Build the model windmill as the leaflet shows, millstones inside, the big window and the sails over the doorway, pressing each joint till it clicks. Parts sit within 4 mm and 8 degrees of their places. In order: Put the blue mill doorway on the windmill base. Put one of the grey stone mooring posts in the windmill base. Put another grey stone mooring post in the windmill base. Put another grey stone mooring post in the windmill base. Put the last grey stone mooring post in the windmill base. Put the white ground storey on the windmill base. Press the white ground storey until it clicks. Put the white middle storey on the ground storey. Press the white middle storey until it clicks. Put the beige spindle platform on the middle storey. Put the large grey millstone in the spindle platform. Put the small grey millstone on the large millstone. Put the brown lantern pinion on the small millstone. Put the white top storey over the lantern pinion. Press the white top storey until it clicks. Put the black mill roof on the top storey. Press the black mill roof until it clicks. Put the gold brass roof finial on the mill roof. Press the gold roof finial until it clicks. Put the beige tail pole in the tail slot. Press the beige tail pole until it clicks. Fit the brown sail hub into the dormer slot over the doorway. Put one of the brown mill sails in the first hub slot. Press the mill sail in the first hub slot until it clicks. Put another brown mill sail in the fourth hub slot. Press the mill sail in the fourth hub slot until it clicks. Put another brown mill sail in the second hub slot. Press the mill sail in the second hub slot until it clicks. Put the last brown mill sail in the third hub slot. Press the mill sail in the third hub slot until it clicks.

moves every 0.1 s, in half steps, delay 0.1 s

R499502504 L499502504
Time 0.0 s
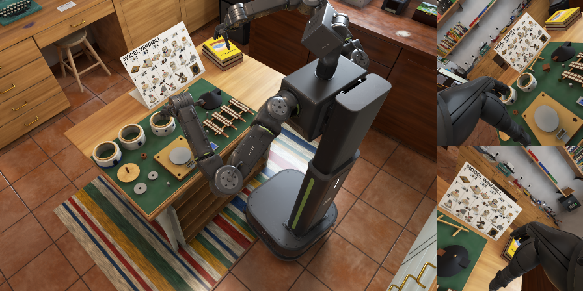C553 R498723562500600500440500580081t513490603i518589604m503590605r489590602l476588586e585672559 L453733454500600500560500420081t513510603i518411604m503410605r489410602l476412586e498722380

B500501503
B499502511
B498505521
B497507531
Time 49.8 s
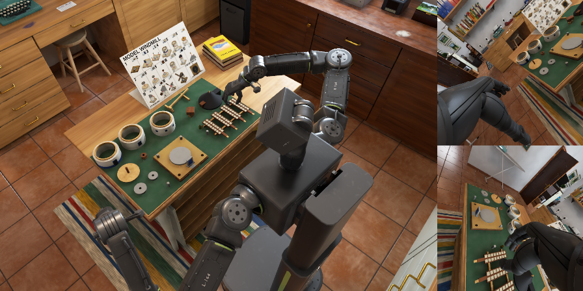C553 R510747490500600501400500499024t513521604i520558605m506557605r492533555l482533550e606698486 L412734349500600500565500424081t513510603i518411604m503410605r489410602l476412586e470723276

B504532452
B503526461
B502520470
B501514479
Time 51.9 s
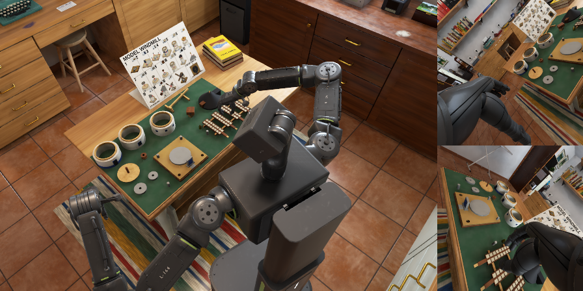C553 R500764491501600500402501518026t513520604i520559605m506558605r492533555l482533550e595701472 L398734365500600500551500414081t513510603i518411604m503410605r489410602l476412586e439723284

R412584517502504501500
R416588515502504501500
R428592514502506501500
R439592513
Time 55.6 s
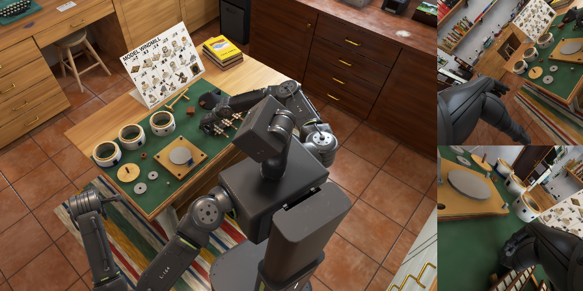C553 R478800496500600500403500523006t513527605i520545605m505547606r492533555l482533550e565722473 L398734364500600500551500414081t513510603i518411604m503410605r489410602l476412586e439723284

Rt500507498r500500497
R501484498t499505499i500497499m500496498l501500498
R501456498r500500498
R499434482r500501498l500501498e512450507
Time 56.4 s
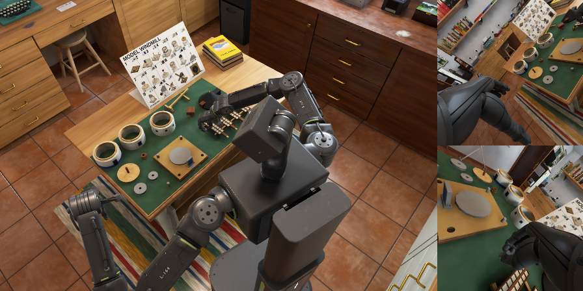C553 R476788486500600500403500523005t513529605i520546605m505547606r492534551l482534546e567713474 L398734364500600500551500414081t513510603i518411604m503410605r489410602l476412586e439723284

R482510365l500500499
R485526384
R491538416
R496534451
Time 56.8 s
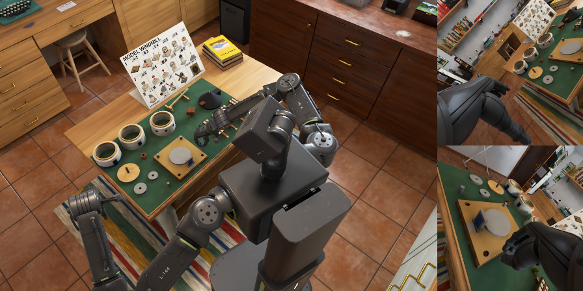C553 R473790465500600500403500523005t513529604i520546605m506547606r492535549l482534545e564714474 L398734364500600500551500414081t513510603i518411604m503410605r489410602l476412586e439723284

R500524477
hold
hold
hold
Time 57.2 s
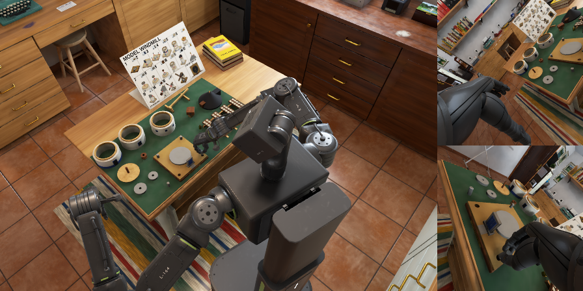C553 R472794461500600500403500523005t513529604i520546605m506547606r492535549l482534544e562719473 L398734365500600500551500414081t513510603i518411604m503410605r489410602l476412586e439723284

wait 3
R502502501501500498500
R502506501502500494500
R500508500
R501510498
R503514500t499507498l500500499
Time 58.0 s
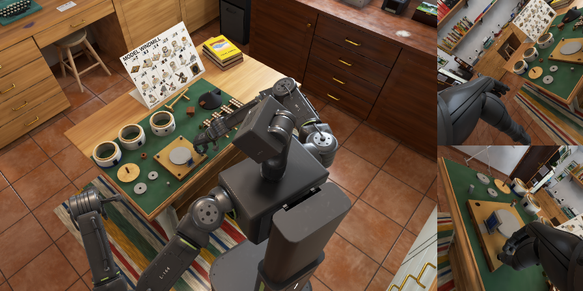C553 R472795461502600501403502523005t513529604i520546605m506547606r492535549l482534544e561719473 L398734364500600500551500414081t513510603i518411604m503410605r489410602l476412586e439723284

R504516498
R503512500
hold
hold
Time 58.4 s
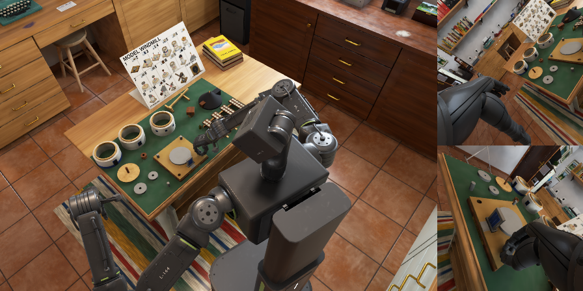C553 R472797461503600501403503523005t513529604i520546605m506547606r492535549l482534544e560721473 L398734365500600500551500414081t513510603i518411604m503410605r489410602l476412586e439723284

hold
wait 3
Rt499504499i500499500m500498499
R503498500t500499500i500499500m500499500
Ri500501500m500501500
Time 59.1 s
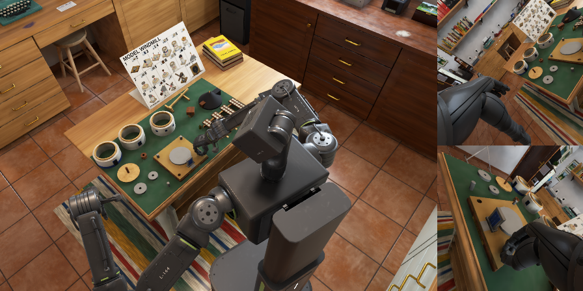C553 R472797461503600501403502523005t513529604i520546605m506547606r492535549l482534544e560721472 L398734364500600500551500414081t513510603i518411604m503410605r489410602l476412586e439723284

Rt500498500i500502500m500502500
R501498498t500498500i500503500m500503500
Rt500497500i500503500m500503500
Rt500495500i500508500m500507500r500500502l500499502
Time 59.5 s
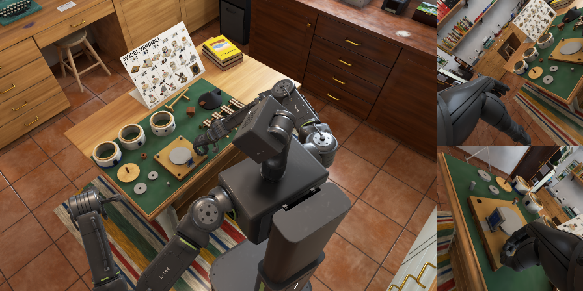C553 R472797461503600501403502523010t513526604i520548605m506550606r492535549l482534544e560721472 L398734365500600500551500414081t513510603i518411604m503410605r489410602l476412586e439723284

R503498500t500497500r500500503l501498502
Rr500500503l501499504
R503496500r500500503
R501476498t500498500i500502500m500502499l500500502
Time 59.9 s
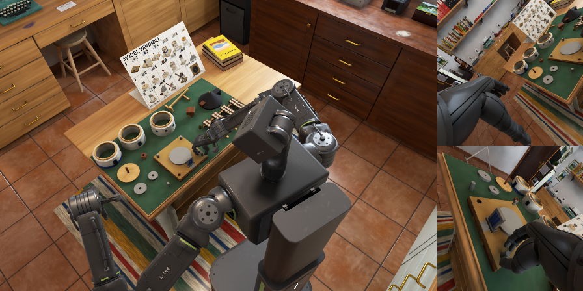C553 R472797461503600501403502523020t513523604i520555605m506556606r492535551l482532546e560721473 L398734364500600500551500414081t513510603i518411604m503410605r489410602l476412586e439723284

R500452497500498500500l500500501e498462503
R490430487498490496500r500500501l500500502
R477424471495478493500t500499500i500502500m500501500
R451436446495470493500t500499500r500499501
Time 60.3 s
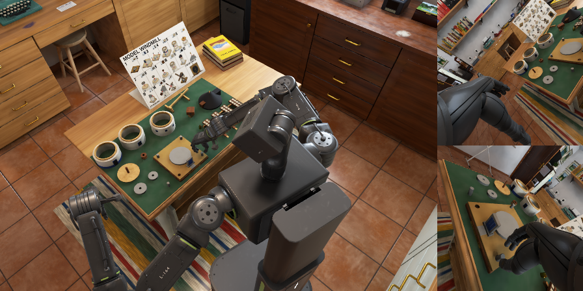C553 R472791460503600501402503521024t512521604i520557605m506558605r492535553l482533548e560715473 L398734365500600500551500414081t513510603i518411604m503410605r489410602l476412586e439723284

R430454424494468495500i500501500
R417476405495468496500r500499501e408490465
R413492400496470499500e401506457
R412504399498472503500e402516450
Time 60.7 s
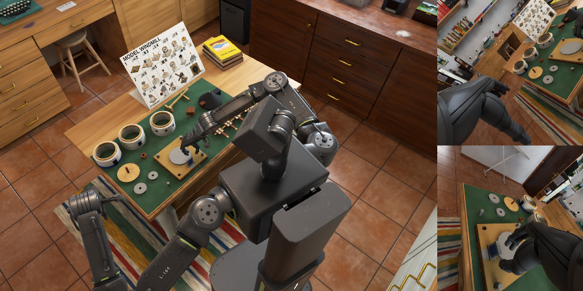C553 R461782449507600498400507503025t512520604i520559605m506558605r492534555l482533550e548709470 L398734364500600500551500414081t513510603i518411604m503410605r489410602l476412586e439723284

R413514400499472504500
R417530405501470508500
R423542413501470511500e435584443
R444550435501472511500e462596454
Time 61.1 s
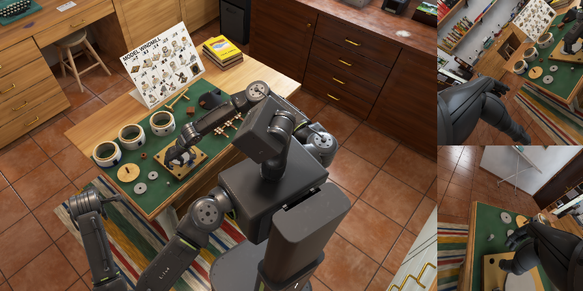C553 R445785432506600499401506486026t512520604i520559605m506558605r492534555l482533550e532713461 L398734364500600500551500414081t513510603i518411604m503410605r489410602l476412586e439723284

R468550459501478511500e481590467
R487536482503486510500e497560482
hold
hold
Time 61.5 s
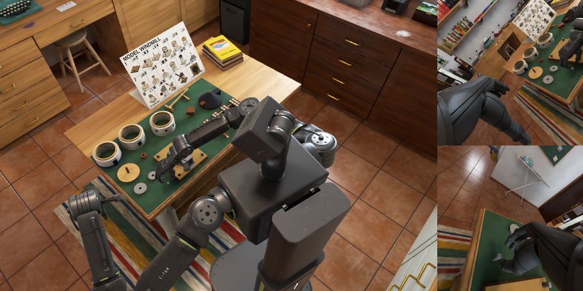C553 R437792424501600500404501472026t512520604i520559605m506558605r492534555l482533550e527727454 L398734365500600500551500414081t513510603i518411604m503410605r489410602l476412586e439723284

hold
R503500500
hold
hold
R503514500e501522493
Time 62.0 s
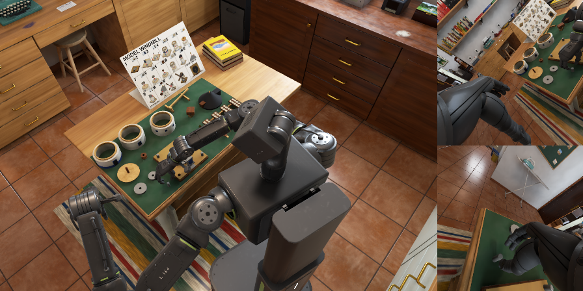C553 R437793423500600501404500471026t512520604i520559605m506558605r492534555l482533550e527729454 L398734364500600500551500414081t513510603i518411604m503410605r489410602l476412586e439723284

R503530500t500503500i500497500m500498500e504540488
R503538500t500505500i500495500m500495500e505554484
R503538500500500500500t500505500i500495500e507552482
R504526501t500504500i500495500m500495500e503536487
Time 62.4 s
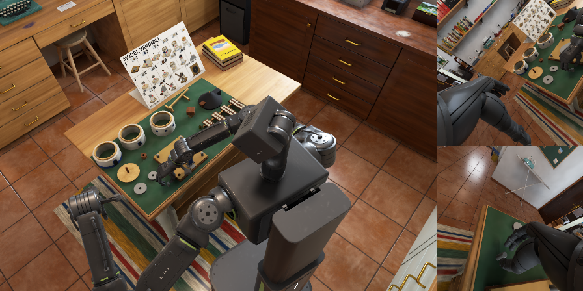C553 R437798423500600500404500471019t512524604i520555605m506555605r492534555l482533550e528734453 L398734364500600500551500414081t513510603i518411604m503410605r489410602l476412586e439723284

Rt500504500i500495500m500495500
Rt500504500i500495500m500495500
Rt500504500i500494500m500495500
Rt500504500i500494500m500495500
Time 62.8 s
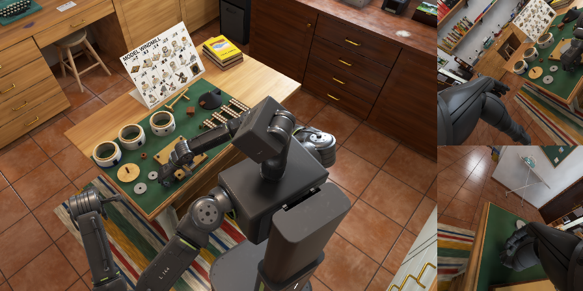C553 R437801424500600500404500471009t513528605i520549606m506549605r492534555l482533550e528738451 L398734364500600500551500414081t513510603i518411604m503410605r489410602l476412586e439723284

Rt500499500i500494500m499500500
Rt500504499i499498499m499498499
Rt501509497i499498498m499497498r500500498l500501498
Rl501500498
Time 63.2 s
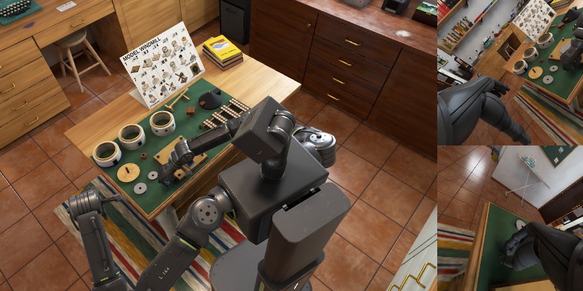C553 R437801424500600500404500471006t512528605i520546606m505548605r492534555l482533550e528738451 L398734364500600500551500414081t513510603i518411604m503410605r489410602l476412586e439723284

Rt501507498m500497499r500500497
Ri499496499l500500498
Rm500496499r500500498
R501488498
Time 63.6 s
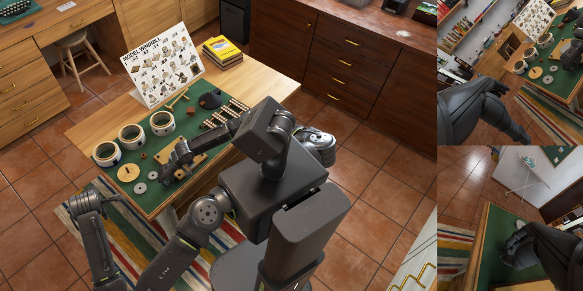C553 R437801424500600500404500471005t513530604i520547605m505548605r492534552l482533547e528738452 L398734364500600500551500414081t513510603i518411604m503410605r489410602l476412586e439723284

R501468498r499501498l500501499e503502502
R509452507l500501499e513498513
R524442522t500507498e527490527
R541454538m500496498l500500499e543486539
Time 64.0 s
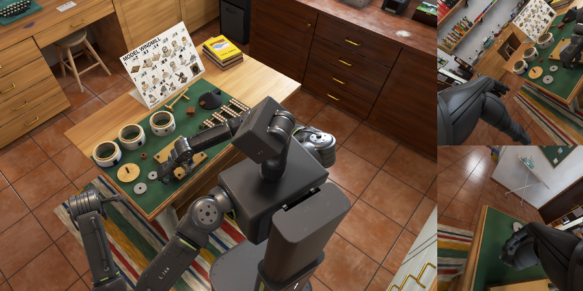C553 R437796424500600500404500471005t513530604i520546606m505548606r491535550l482534546e529738452 L398734364500600500551500414081t513510603i518411604m503410605r489410602l476412586e439723284

R556476552t500508498r500501499e555490544
R556500552
R543516542i499496499r500501499l501500499
R528518525
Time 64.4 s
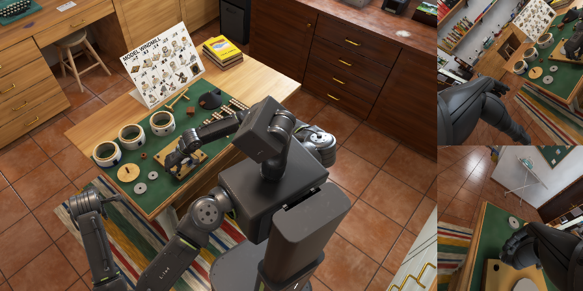C553 R446792432499600501404499471005t513530605i520546606m505547605r491535549l482534545e538736459 L399734365500600500551500414081t513510603i518411604m503410605r489410602l476412586e439723284

R514512511
hold
hold
hold
hold
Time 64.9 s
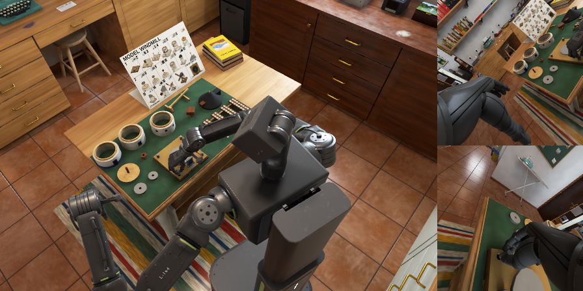C553 R448794435500600500404500471005t513530605i520546606m505548606r491536549l482534544e541738461 L398734364500600500551500414081t513510603i518411604m503410605r489410602l476412586e439723284

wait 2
R502502497502500501500
R502508497504500501500
R502510497
R504512498
R503514500
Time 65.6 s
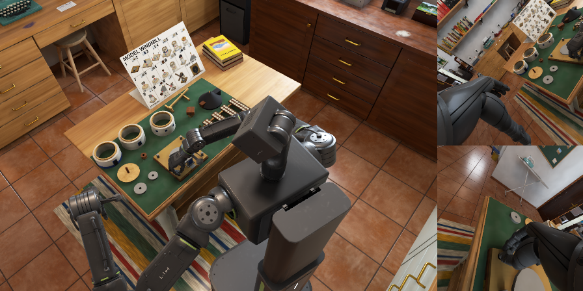C553 R448795435499600502404500471005t513530605i520546606m505548606r491536549l482534544e541738461 L398734364500600500551500414081t513510603i518411604m503410605r489410602l476412586e439723284

R503514500
R503510500
hold
hold
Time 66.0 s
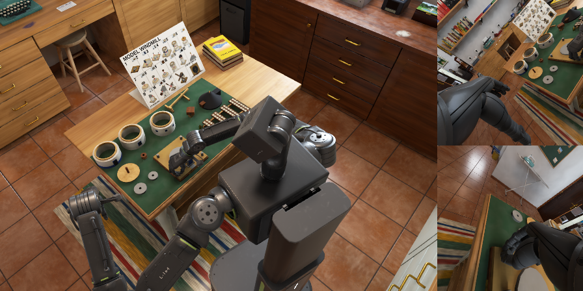C553 R448798435500600502404500471005t513530605i520546606m505548606r491536549l482534544e541739460 L398734365500600500551500414081t513510603i518411604m503410605r489410602l476412586e439723284

hold
hold
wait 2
Rt499504499i500498499m500498499
Rt499500500i500499500m500499500
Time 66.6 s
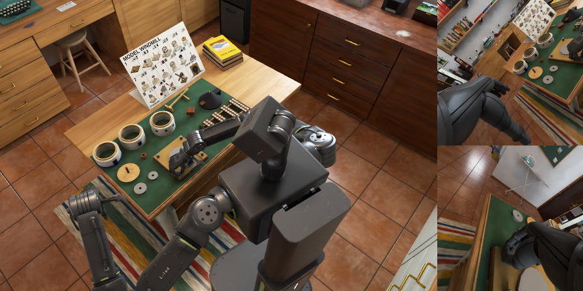C553 R448798435500600502404500471005t513530605i520546606m505547605r491536549l482534544e541739460 L398734364500600500551500414081t513510603i518411604m503410605r489410602l476412586e439723284

R501498498t500499500i500501500m500501500
Rt500498500i500502500m500502500
Rt500498500i500503500m500503500
R503498500t500497500i500503500m500503500
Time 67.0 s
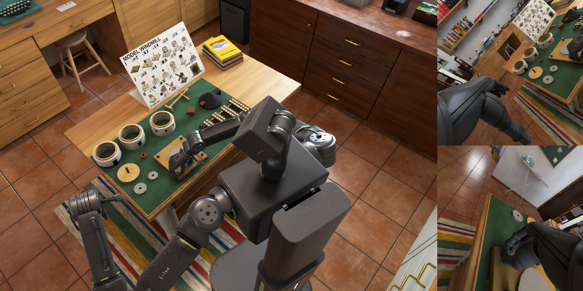C553 R448798434500600502404500471007t512528605i520547606m505548606r491536549l482534544e541739460 L398734364500600500551500414081t513510603i518411604m503410605r489410602l476412586e439723284

Rt500494500i499509500m500507500r500499502l500500501
Rt500496500i500507500r500498503l500500503
Rr500499502l500499502
Rr500500502
